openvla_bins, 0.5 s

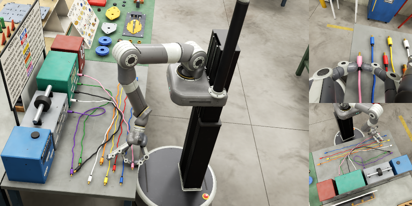R -117 320 1810, -20 98 1, -97 -19 -13, 7, tips 0 -19 158, 30 127 155, 0 11 161, -30 126 156. Base. Camera 1490, 9 -73 -67

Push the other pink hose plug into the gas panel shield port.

104 53 143 86 153 169 0 128 128 128 128 128 128 128 128 128 128 128 128 128 128 128
